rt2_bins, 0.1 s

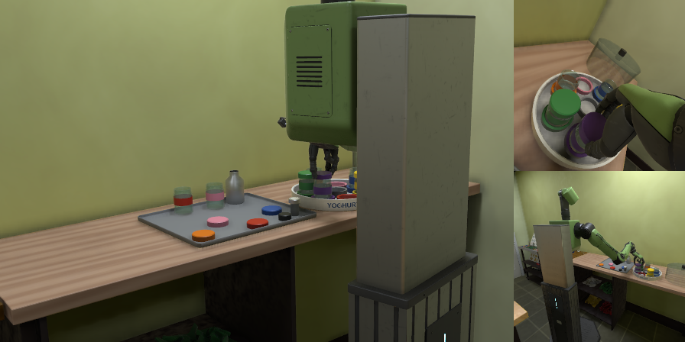R 482 -530 107, 0 0 -100, -3 -100 0, 53, tips 16 13 125, 24 81 125, 6 80 125, -10 43 55. Base. Camera -599 920 496, 67 -72 -21, -74 -68 -3

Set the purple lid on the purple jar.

0 128 128 127 128 127 129 155 128 128 128 128 128 128 128 128 128 128 128 128 128 128 128
